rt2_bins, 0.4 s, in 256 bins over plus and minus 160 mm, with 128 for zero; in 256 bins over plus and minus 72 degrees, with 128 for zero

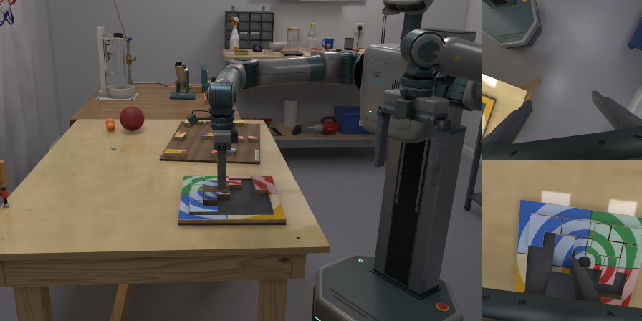R 732 -90 84, -1 0 -100, -54 -84 1, 38. L 603 428 258, 0 0 -100, 0 100 0, 128. Base. Camera 1483 1032 620, -56 -76 -33, -81 58 2

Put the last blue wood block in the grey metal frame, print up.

0 134 141 113 128 128 128 203 128 128 128 128 128 128 0 128 128 128
